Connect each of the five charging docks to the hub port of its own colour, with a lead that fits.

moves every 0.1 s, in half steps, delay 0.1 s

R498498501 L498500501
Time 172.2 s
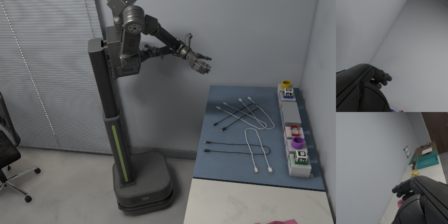C535 R536667572592535484484498401081t513490603i518589604m503590605r489590602l476588586e455606569 L483711704535509407413539471081t513510603i518411604m503411605r489410602l476412586e381739713

R498494501 L498494501
R498480501e500482500 L498482501e500482500
R496462502e500464500 L498462501e500464500
R496442502e496446500 L498444501e501448502
R496430502e491440500 L496432502e502444505
R498432501e492440501 L496432502e502444504
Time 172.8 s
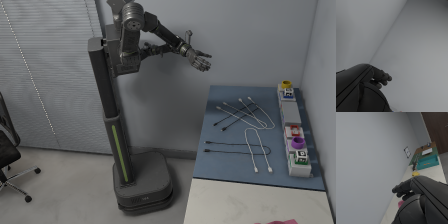C535 R536662572592535484483498401081t513490603i518589604m503590605r489590602l476588586e454602569 L483706704535509407413539471081t513510603i518411604m503411605r489410602l476412586e382735714

R498438501e497442499 L496438502e501444502
R498444501e502444499 L498444501e500444500
R498450501e506446499 L498452501e498442496
R498464501e511454500 L498466501e498450495
L498480501
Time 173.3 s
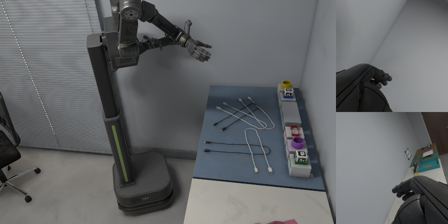C535 R536650572592535484483498401081t513490603i518589604m503590605r489590602l476588586e454591569 L483694704535509407413539471081t513510603i518411604m503411605r489410602l476412586e382724714

hold
hold
L498498501
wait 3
Li499500500m500507500r500502500
Li497500500m500525495r500521501l501508504
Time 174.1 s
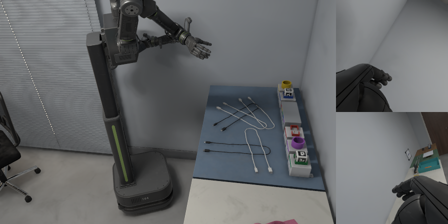C535 R536648572592535484483498401081t513490603i518589604m503590605r489590602l476588586e455587569 L483692704535509407413539471081t513510603i518411604m503411605r489410602l476412586e381720714

Li496500500m501544478r501546487l503534504
Li496500500m502543461r502550465l506552486
Lm501525464r502532455l505543464
Lm501508480l503520464
Lm500501493l500503478
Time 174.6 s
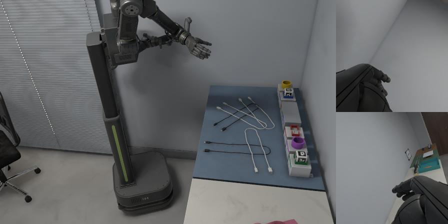C535 R536648572592535484483498401081t513490603i518589604m503590605r489590602l476588586e455587569 L483692704535509407413539471061t513510603i513411604m505462570r491465570l482465573e381720714

Lr500500496
R496502502503500501500t500503501i500497501m500497500r500497500l500498501 L498504501502500499500t500497501i500507501m500500499l500499496
R496516502509500505500t500509501i500491501m500491500r500491500l500494503 L496522500510500502500t500492501i500513495e485492520
R495536502517502508500t500512501i500488501m500488500r500488500l500492504 L491546500518500505500t500490497i500515489e470482542
R493558505526502515500t500512500i500488500m500488500r500488500 L484578498530502509500t500489492i500512487e454470564
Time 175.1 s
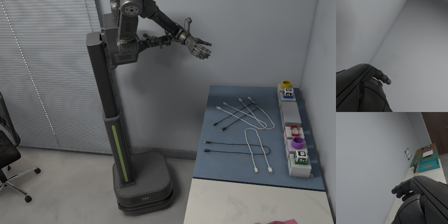C535 R536648572592536484483499401080t513493604i518585605m503586605r490586602l476585587e455588569 L483692704535510407413539471053t513507604i513420604m505463563r492466556l482467550e381720714

R491576508535504520500t500511500i500490500m500488500r500488500l500494503 L477600497540504511500t500489487i501510492e453466558
R488584512541504524500t500511500i500489500m500488500r500488500l501491502 L469614498545508513500t500489489i501510497
R486588517545504524500t500513500i500489500m500488500r500488500l501486502 L460620498547510512500t501488493
R483586521547504523500t500511500i500489500m500488500r500488500l500488500 L454622499548514514500t501489498i501505500
R483584525547504523500t500510500i500494500m500495500r500495500l500489500 L445620500547516512500t500495499i501505499
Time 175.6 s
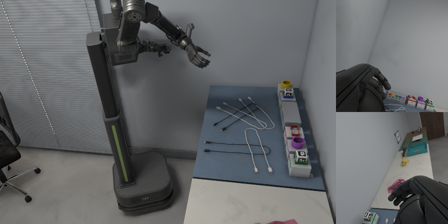C535 R535663574586550492480519404042t513512605i518566606m503566605r490566602l477571592e458593563 L479712704531535412409538484025t513488591i514438592m505463563r492466556l482467550e373714723

R480580529546504521500t500503500i500494500m500495500r500495500l500497500 L440618502547520512500t500490498i502514495m500500498r500500498l500500499
R480578535546504521500t500503500m500497500l500496500e512542467 L432616504545522513500t500499500i500501500m500501500r500500499l501500500
R478574538546504521500t501509497i500493498m500496499 L426612506545524513500t501500500r500500501
R477570543546506521500t500502500i500499500m500499500l500498500 L418608508542526512500t500501501m500500501r500500501l500500501e473474508
R476566545546506519500i500501500l500499500 L413604510541530513500e474474505
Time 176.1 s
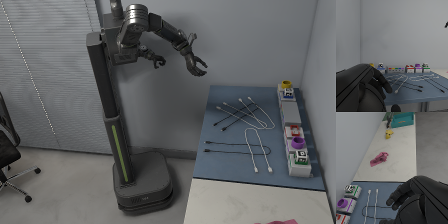C535 R531681580577563509472547416019t513524604i518555605m503557605r490558602l477560592e461603554 L465739704515565426405531509014t514480590i514443591m505464562r492466555l482467550e365707727

R476562545547506518500 L408598510538532512500
R475558548547506518500 L402594510536536513500
R476552550547508518500 L396590513534536513500
R475548552547508518500 L391584515532538512500
R477544556547510517500 L387578517529540511500
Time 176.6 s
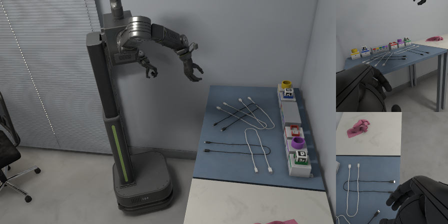C535 R526694590570567527461567437023t513522605i518557605m503557605r490557602l477559592e463613547 L446759707494582444409518537014t514480591i514442591m505464562r492466556l482467550e360701730

R477540556548510516500 L384572518527542512500
R478534555548510516500 L385564518525542511500
R481530556548510516500 L398552516520538511500
R483526556548512514500 L419538514515530509500
R483522556548514514500 L449522509510520507500
